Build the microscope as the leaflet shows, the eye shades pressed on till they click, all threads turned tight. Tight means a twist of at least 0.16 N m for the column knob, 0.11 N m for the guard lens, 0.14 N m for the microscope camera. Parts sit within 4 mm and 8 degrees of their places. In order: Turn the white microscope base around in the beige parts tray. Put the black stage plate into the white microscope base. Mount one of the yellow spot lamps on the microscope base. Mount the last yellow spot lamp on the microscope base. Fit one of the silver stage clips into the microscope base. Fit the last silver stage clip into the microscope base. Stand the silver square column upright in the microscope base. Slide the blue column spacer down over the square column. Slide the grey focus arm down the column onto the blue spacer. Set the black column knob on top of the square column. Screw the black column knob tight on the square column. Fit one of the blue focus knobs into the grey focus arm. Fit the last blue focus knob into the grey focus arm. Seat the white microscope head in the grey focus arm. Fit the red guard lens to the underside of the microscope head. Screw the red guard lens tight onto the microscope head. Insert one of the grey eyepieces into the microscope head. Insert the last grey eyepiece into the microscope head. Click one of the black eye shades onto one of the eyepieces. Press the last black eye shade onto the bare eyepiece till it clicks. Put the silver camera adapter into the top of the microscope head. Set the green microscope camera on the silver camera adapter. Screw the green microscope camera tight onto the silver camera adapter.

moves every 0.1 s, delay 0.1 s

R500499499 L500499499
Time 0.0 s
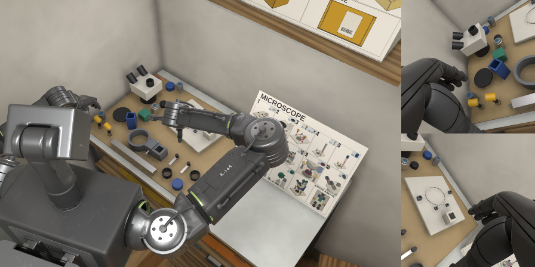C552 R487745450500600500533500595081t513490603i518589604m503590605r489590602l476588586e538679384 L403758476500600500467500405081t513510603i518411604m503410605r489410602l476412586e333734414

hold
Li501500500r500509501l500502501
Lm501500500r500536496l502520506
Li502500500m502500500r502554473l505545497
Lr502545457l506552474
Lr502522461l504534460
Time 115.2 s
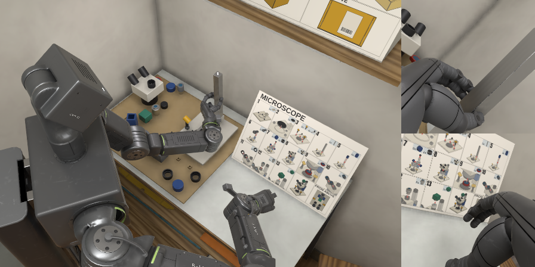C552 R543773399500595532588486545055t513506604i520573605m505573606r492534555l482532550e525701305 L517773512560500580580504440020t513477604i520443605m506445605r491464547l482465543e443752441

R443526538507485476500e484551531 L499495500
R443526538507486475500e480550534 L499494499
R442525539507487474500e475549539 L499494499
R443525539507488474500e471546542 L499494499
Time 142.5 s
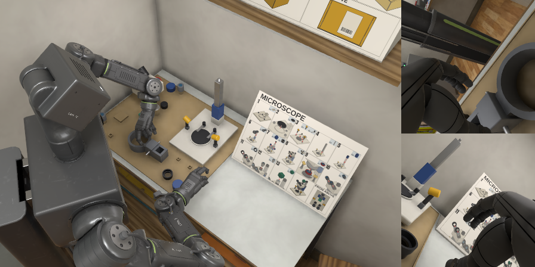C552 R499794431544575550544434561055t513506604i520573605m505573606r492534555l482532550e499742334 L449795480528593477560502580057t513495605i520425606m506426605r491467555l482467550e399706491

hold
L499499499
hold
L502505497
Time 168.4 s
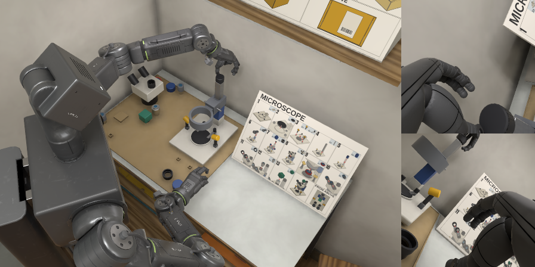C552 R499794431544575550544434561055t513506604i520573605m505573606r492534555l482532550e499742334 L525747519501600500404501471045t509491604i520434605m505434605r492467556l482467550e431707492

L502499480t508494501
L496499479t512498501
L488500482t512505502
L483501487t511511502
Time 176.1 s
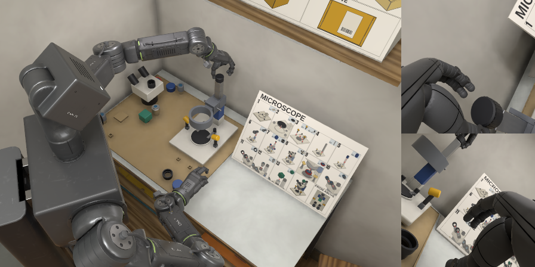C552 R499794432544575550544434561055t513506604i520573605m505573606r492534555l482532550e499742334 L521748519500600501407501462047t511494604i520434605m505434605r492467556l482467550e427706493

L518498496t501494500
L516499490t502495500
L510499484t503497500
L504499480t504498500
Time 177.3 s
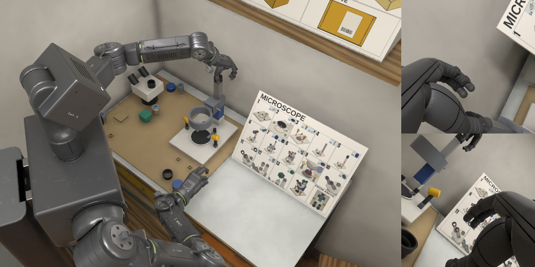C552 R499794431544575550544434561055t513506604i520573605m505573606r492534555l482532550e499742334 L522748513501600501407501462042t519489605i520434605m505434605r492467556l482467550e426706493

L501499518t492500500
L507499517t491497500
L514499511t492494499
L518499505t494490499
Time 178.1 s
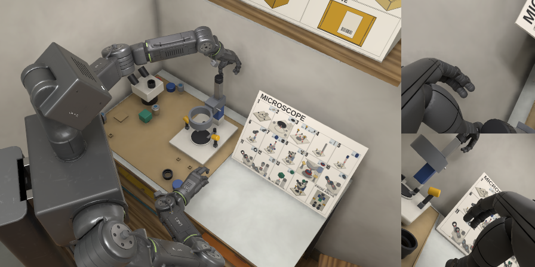C552 R500794431544575550544434561055t513506604i520573605m505573606r492534555l482532550e499742334 L528748519500600501407501463039t507486604i520434605m505434605r492467556l482467550e433707491

L497499480t504501501
L490500482t505503501
L484500487t504506501
L480500493t503508501
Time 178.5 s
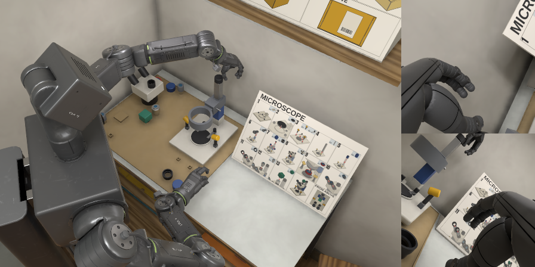C552 R500794431544575550544434561055t513506604i520573605m505573606r492534555l482532550e499742334 L528748513500600501407501463033t511480604i520434605m505434605r492467556l482467550e432708491

L480500501t501510501
L482499507t499508500
L487499509t496508500
Lt493505499
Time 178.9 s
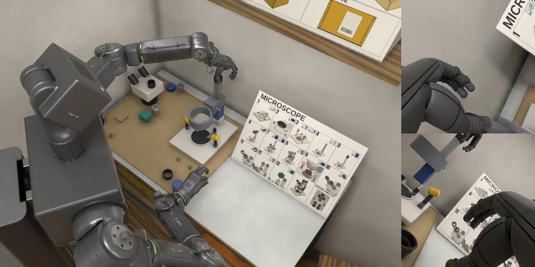C552 R499794431544575550544434561055t513506604i520573605m505573606r492534555l482532550e499742334 L522748512501600501407501462040t519487605i520434605m505434605r492467556l482467550e426707492

Lt492502499
Lt493499499
Lt496498500
Lt497496500
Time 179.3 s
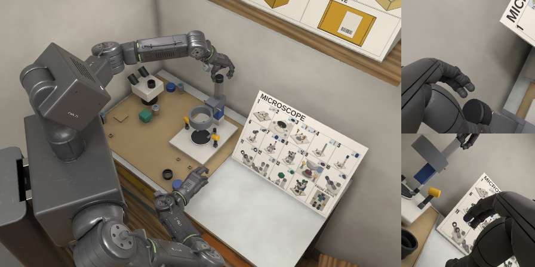C552 R499794432544575550544434561055t513506604i520573605m505573606r492534555l482532550e499742334 L520748514500600501407501462046t512493604i520434605m505434605r492467556l482467550e424706493

hold
Lt499495500
Lt500494500
L500498498
L500498498t501493500
hold
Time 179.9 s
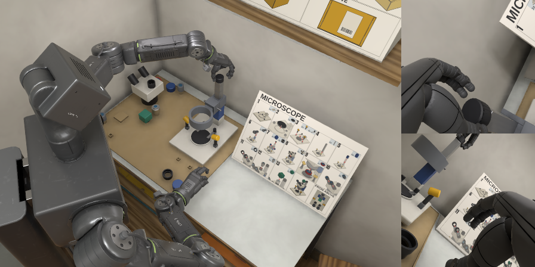C552 R499794431544575550544434561055t513506604i520573605m505573606r492534555l482532550e499742334 L520748514500600501407501462043t511490604i520434605m505434605r492467556l482467550e424706493

Lt501493500
Lt501494500
Lt501494500
Lt501494499
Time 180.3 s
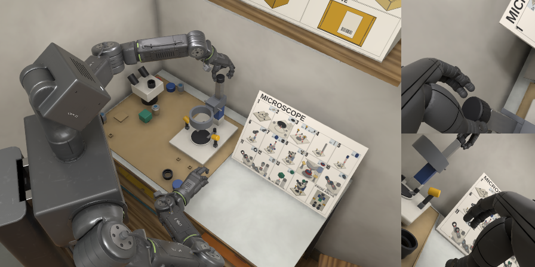C552 R499794431544575550544434561055t513506604i520573605m505573606r492534555l482532550e499742334 L521748514500600501407501462041t512488605i520434605m505434605r492467556l482467550e424706493

Lt501495499
L500499501
L501499507t501495499
L503498512t501495500
L507498515
L511499515
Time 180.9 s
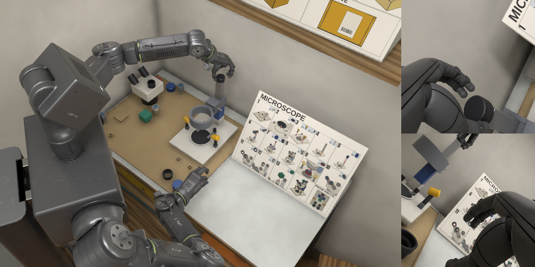C552 R499794431544575550544434561055t513506604i520573605m505573606r492534555l482532550e499742334 L521748516500600501407501462043t514490604i520434605m505434605r492467556l482467550e425706493

L516499509t499491499
L519499502t501490499e521500496
L519499494t503491499
L516498487t504494500
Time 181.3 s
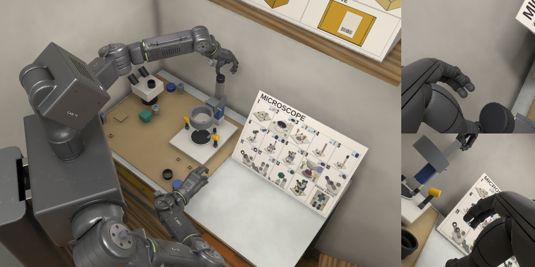C552 R499794432544575550544434561055t513506604i520573605m505573606r492534555l482532550e499742334 L525748520500600501407501463040t510487604i520434605m505434605r492467556l482467550e431707491

L509499482t502500500
L502499481t500505501
L494500482t499506501
L489499484
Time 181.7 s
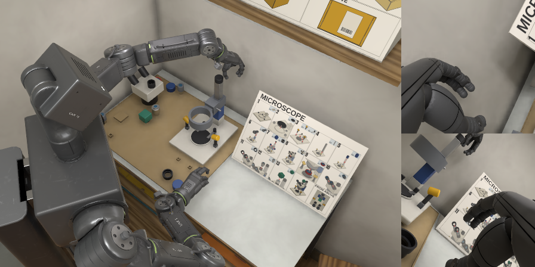C552 R500794431544575550544434561055t513506604i520573605m505573606r492534555l482532550e499742334 L530748516500600501407501463036t513483604i520434605m505434605r492467556l482467550e434707491

L484499489t500503500
L481499495t499505500
L481499503t499505500
L483499509t498505500
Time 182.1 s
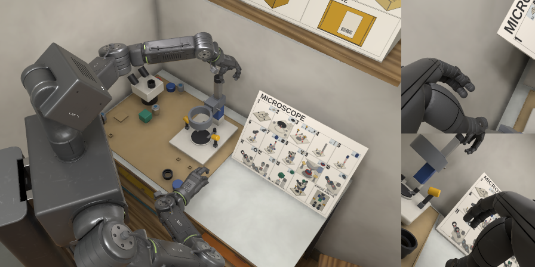C552 R500794431544575550544434561055t513506604i520573605m505573606r492534555l482532550e499742334 L526748512500600501407501462038t515485605i520434605m505434605r492467556l482467550e429707492

L488500516t495506500
L494500519t491505500
L501499521t488503499
L509499517t489498499
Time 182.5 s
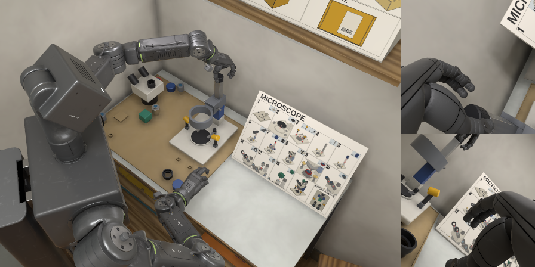C552 R499794431544575550544434560055t513506604i520573605m505573606r492534555l482532550e499742334 L522748515500600501407501462046t519492605i520434605m505434605r492467556l482467550e426706493

L516499511t490492499
L520499503t495490499
L518499494t500492500
L514498488t504497501
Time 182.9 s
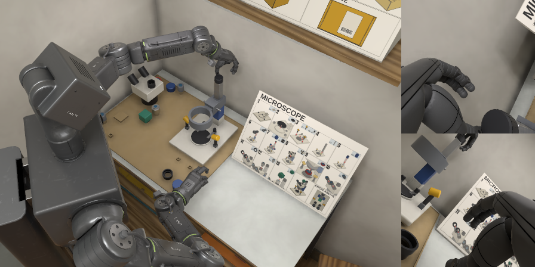C552 R499794432544575550544434561055t513506604i520573605m505573606r492534555l482532550e499742334 L526748520500600501407501462044t507490604i520434605m505434605r492467556l482467550e431707491

L507498483t505499501
L502498481
L495499481t504501500
L489500483
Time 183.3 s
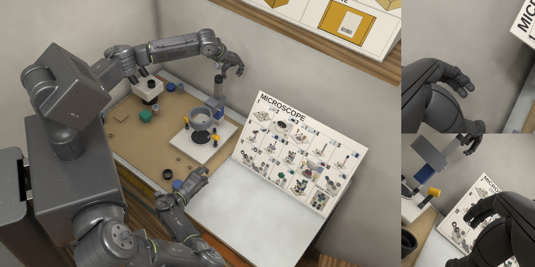C552 R499794431544575550544434561055t513506604i520573605m505573606r492534555l482532550e499742334 L530748516500600501407501462038t510485604i520434605m505434605r492467556l482467550e434708491

L483500488t503504500
L480499495t501505501
L481499503t499505501
L484499508
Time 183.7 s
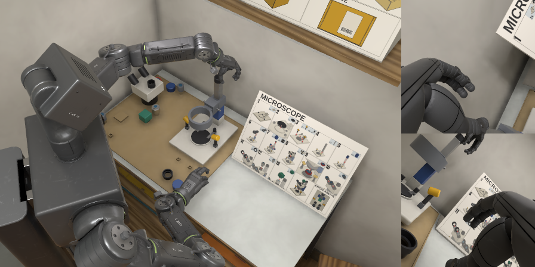C552 R499794431544575550544434561055t513506604i520573605m505573606r492534555l482532550e499742334 L525748512500600502407501462040t515486604i520434605m505434605r492467556l482467550e429707492

L489499508t496504500
Lt493502500
Lt491501499
Lt491499499
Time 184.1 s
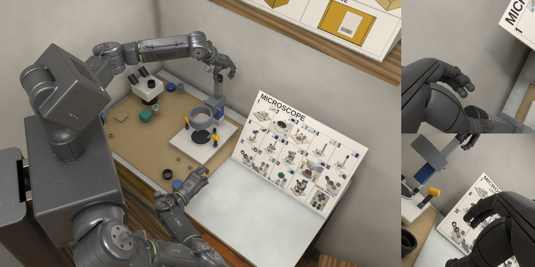C552 R499794431544575550544434561055t513506604i520573605m505573606r492534555l482532550e499742334 L521748514501600501407501462044t518491605i520434605m505434605r492467556l482467550e425706493

Lt491497499
Lt492496499
Lt493494499
hold
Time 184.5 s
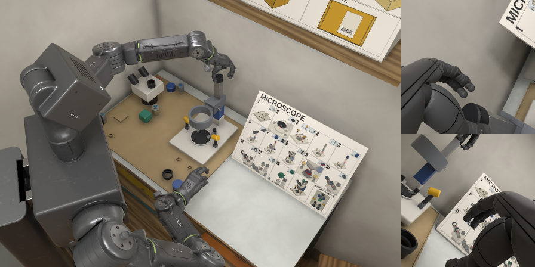C552 R499794431544575550544434561055t513506604i520573605m505573606r492534555l482532550e499742334 L521748514500600501407501462045t512492604i520434605m505434605r492467556l482467550e425706493

Lt496494500
Lt497493500
hold
L499499503t498492499
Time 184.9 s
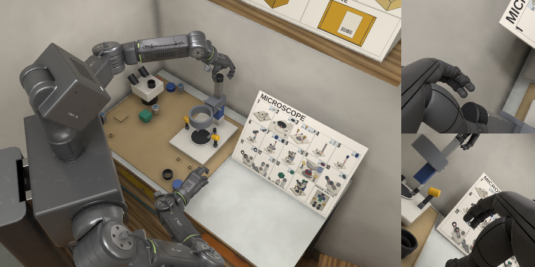C552 R499794431544575550544434561055t513506604i520573605m505573606r492534555l482532550e499742334 L521748514500600501407501462044t511490605i520434605m505434605r492467556l482467550e425706493

L497499510
L497498516t498492499
L502498519t498491499
L510498516t498490499
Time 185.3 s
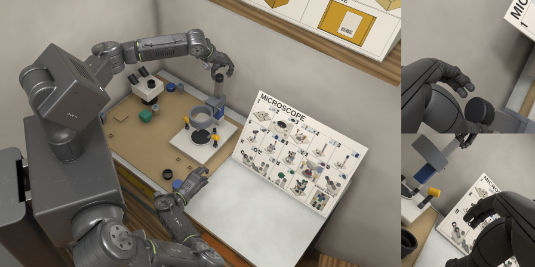C552 R499794431544575550544434561055t513506604i520573605m505573606r492534555l482532550e499742334 L520748517500600501407501462043t510490604i520434605m505434605r492467556l482467550e425706493

L516499509t501494500
L518499500t502501500
L516498493t503505501
L513498487
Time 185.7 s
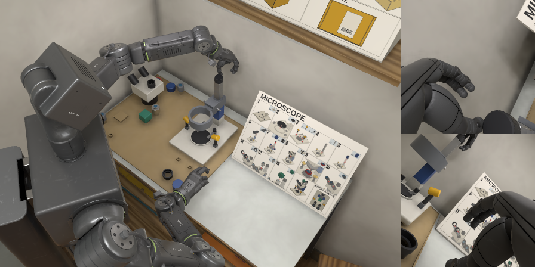C552 R500794431544575550544434561055t513506604i520573605m505573606r492534555l482532550e499742334 L526748521500600501407501463036t511483604i520434605m505434605r492467556l482467550e431707492

L508499483
L502500481t502503500
L494500480t503504500
L488500482t504507500
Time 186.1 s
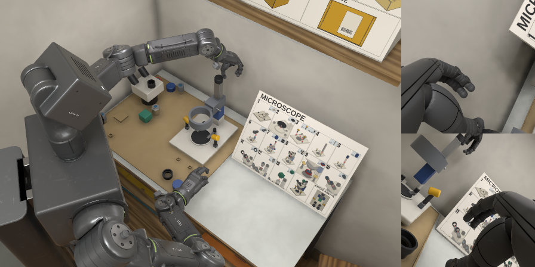C552 R499794432544575550544434561055t513506604i520573605m505573606r492534555l482532550e499742334 L529748516500600501407501463035t510482604i520434605m505434605r492467556l482467550e433708491

L482500488t504510501e481495505
L478500495t501512501
L479500504t499511501
L482500509t496509500
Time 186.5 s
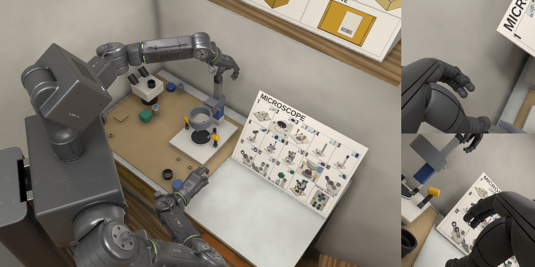C552 R499794431544575550544434561055t513506604i520573605m505573606r492534555l482532550e499742334 L524748512501600501407501462040t518486604i520434605m505434605r492467556l482467550e428707492

L489500508t493506500
Lt492502500
Lt496497500
Lt498495500
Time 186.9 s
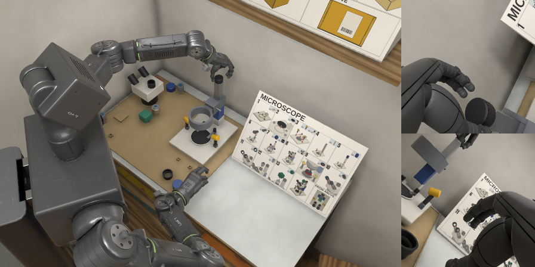C552 R499794432544575550544434561055t513506604i520573605m505573606r492534555l482532550e499742334 L520748515500600501407501462048t512495605i520434605m505434605r492467556l482467550e424705493

Lt500494500
Lt500494500
L498499498t501493500
L493499494
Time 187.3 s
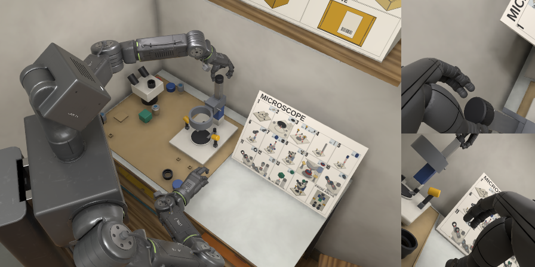C552 R499794431544575550544434561055t513506604i520573605m505573606r492534555l482532550e499742334 L520748515500600501407501462044t511491605i520434605m505434605r492467556l482467550e424705493

L489499491500498500500t501494499
L490498492500492500500t501495499
L494498494500484500500
L498499497500475500500t501502500
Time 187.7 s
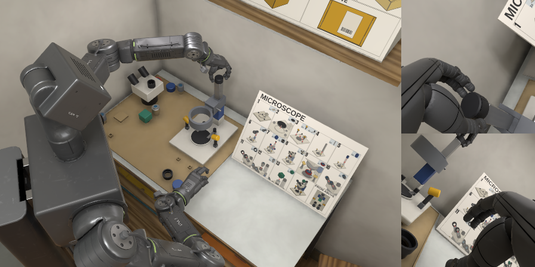C552 R499794431544575550544434561055t513506604i520573605m505573606r492534555l482532550e499742334 L517748513501600501409501458038t512484604i520434605m505434605r492467556l482467550e421704494

L499499498500469500500
L500499499500467499500
L500498499500470499500
L499499498500476500500
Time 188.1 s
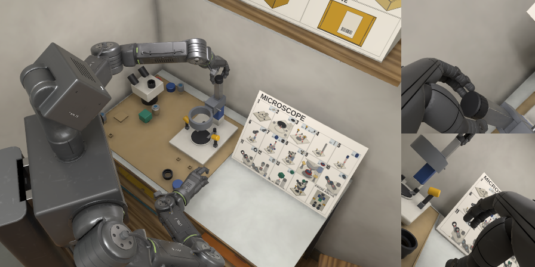C552 R499794431544575550544434561055t513506604i520573605m505573606r492534555l482532550e499742334 L517748513501600501429501429040t513487604i520434605m505434605r492467556l482467550e423706493

L499499498500483500500t500497500i500503500m500503500e511500499
Lt500495500i500505500m500505500
L499499499501496500500i500505500
L499499499t500496500i500505500m500505500
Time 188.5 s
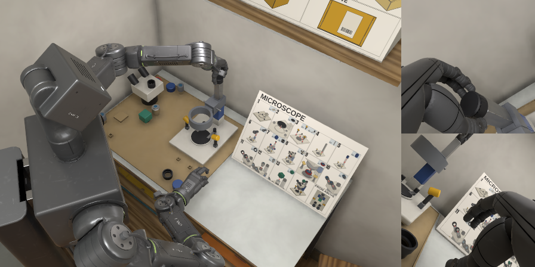C552 R499794431544575550544434561055t513506604i520573605m505573606r492534555l482532550e499742334 L517748513501600501444501417034t513484604i520437605m505438605r492467556l482467550e427707492

Lt500497500i500505500m500505500
Lt500497500i500505500
Lt500497500i500501500m500502500
Li499503499m500502499
Lt501488497i499507498m500506498r500499498l500500499
Lt501481494i499511497m500510496r500500497l501500498
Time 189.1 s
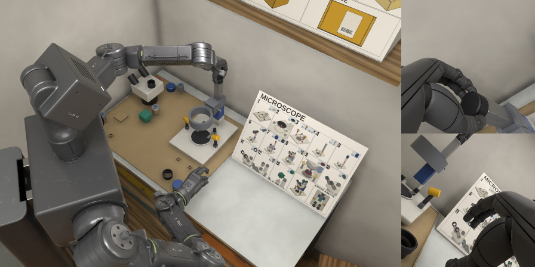C552 R499794431544575550544434561055t513506604i520573605m505573606r492534555l482532550e499742334 L517748513500600501445501417026t513480604i520442605m505442605r492466555l482467550e427707492

Lt501479493i499511497
Li498512497m499511496r500500498l501499498
Lt501480494r500500498l501500498
Lr500500498
Lr500500498l500500498
hold
Lr500500498l500500498
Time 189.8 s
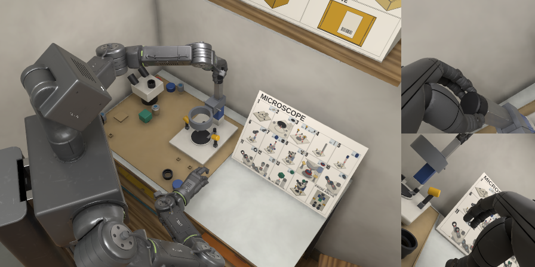C552 R499794431544575550544434561055t513506604i520573605m505573606r492534555l482532550e499742334 L517748513500600501445501417023t513479604i520443605m505443605r492466550l482467545e427707492

hold
hold
L498499499r500499498l500499499
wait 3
L498499499500507500500
L498498499500515500500
L499498498500521500500
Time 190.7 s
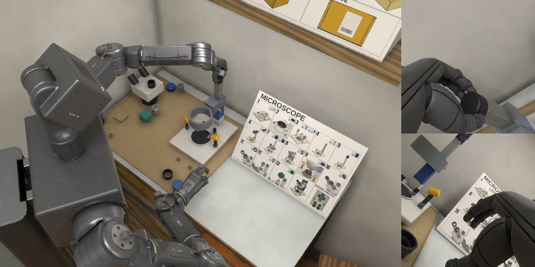C552 R499794431544575550544434561055t513506604i520573605m505573606r492534555l482532550e499742334 L517748513500600501443501418023t513479604i520443605m504443605r492466548l482466544e427707492

L499498498500522500500t500480494r499499499l500499499
L499499498500522500500
L499499498500522500500
L499499498500523500500
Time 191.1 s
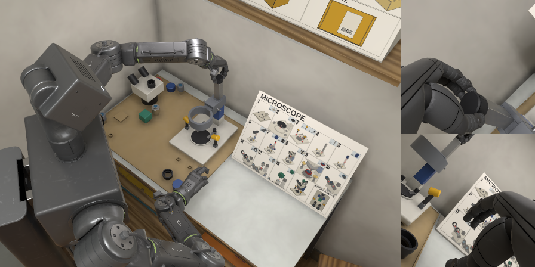C552 R499794431544575550544434561055t513506604i520573605m505573606r492534555l482532550e499742334 L517748513500600501425501434023t514479604i520442605m504443605r491465547l482465543e423705493

L499498498500523500500
L499498499500523500500
L499499499500523500500
L499499498500522500500
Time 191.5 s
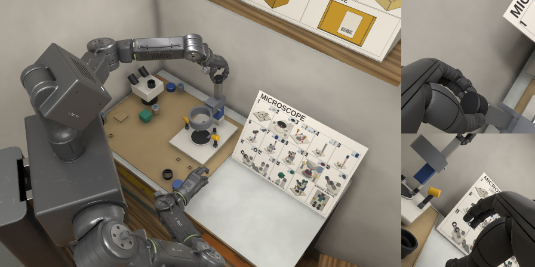C552 R499794431544575550544434561055t513506604i520573605m505573606r492534555l482532550e499742334 L517748513500600501410501456023t514479604i520442605m504443605r491465547l482465543e420703494

L499499498500522500500
L499498498500522500500t499480494i499512497r500499500
L499498498500523500500
L499499498500523499500
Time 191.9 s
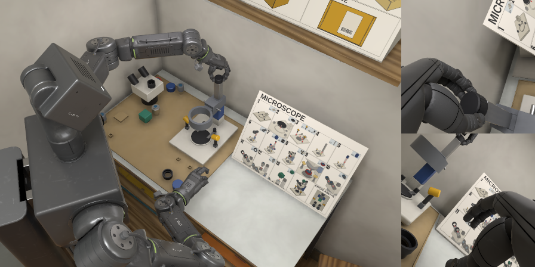C552 R499794431544575550544434561055t513506604i520573605m505573606r492534555l482532550e499742334 L517748513500600501402500481023t513479604i520442605m504443605r491465547l482465543e420703494

L499499498500523499500
L499499498501522500500
L499498498501521500500
L499498498501515500500
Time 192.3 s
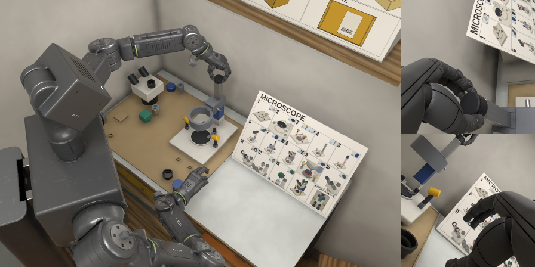C552 R499794431544575550544434561055t513506604i520573605m505573606r492534555l482532550e499742334 L517748513501600501400501508023t512479604i520443605m504443605r491464547l482465543e422704494

L499498498500508500500
hold
hold
hold
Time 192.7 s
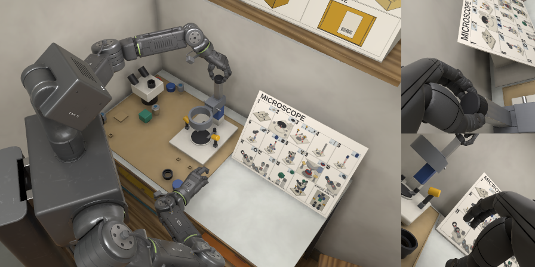C552 R499794431544575550544434561055t513506604i520573605m505573606r492534555l482532550e499742334 L517748513501600501402501521023t513479604i520443605m504443605r491464547l482465543e424705493

Lt499489498i499506499m501505499
L499499498500499500500t500501500i500501500m500501500
L498499498500491500500i500499500m500499500
L498499498500482500500t500501500i500499500m500499500
L498499498500471500500t500501500i500498500m500498500
L499499499500465500500t500503500i500497500m500498500
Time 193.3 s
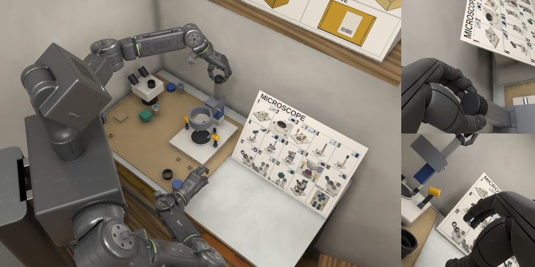C552 R499794431544575550544434561055t513506604i520573605m505573606r492534555l482532550e499742334 L517748513501600501401501512027t513481604i520441606m504441605r491464547l482465543e423704494

L499498499500461500500t500505500i500494500m500495500r500500502l500501503
L500499499500460499500i500495499m501495499r500501503e499497501
L500498498500459499500t499503500i500498499r500502506l500502505
L500498498500459499500m501499500
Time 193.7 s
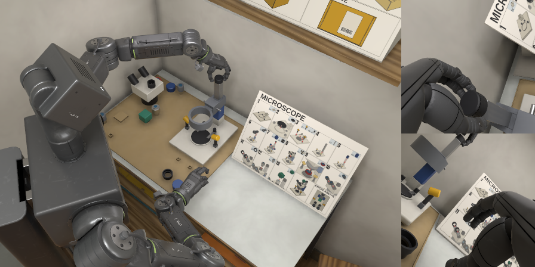C552 R499794431544575550544434561055t513506604i520573605m505573606r492534555l482532550e499742334 L517748513500600501405500469036t513485604i520436606m504436605r491465549l482466545e420703494

L500498498500460499500m500501500r500500503l500500503
L500499499500464499500r500500502l501500501
L500498499500470499500m500501500r500500502l501500501
L499499499500478500500t500497500i500502500m500502500l501500502
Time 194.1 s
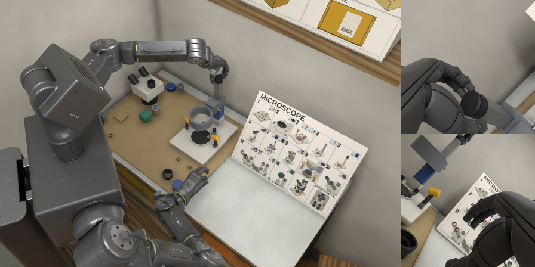C552 R499794431544575550544434561055t513506604i520573605m505573606r492534555l482532550e499742334 L517748513500600501429501430037t513486604i520436605m505436605r491466553l481467548e423705493

L499499498500487500500t500495500i500504500m500504500
Lt500495500m500504500r500500501l500500501
Lt500495500i500504500m500504500
Lt500496500i500504500m500504500
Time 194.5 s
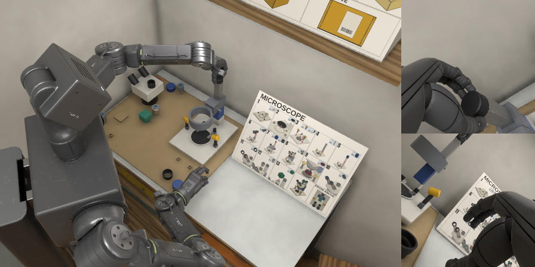C552 R499794431544575550544434561055t513506604i520573605m505573606r492534555l482532550e499742334 L517748513501600501445501417030t513482605i520439605m505439605r491466555l482467550e427706493

Lt500496500i500499500m500504500
Lt500501500m500502500
Lt501491498i499504500m500503499r500500499l500500499
Lt502481494i499510498m500508497r500500497l501500498
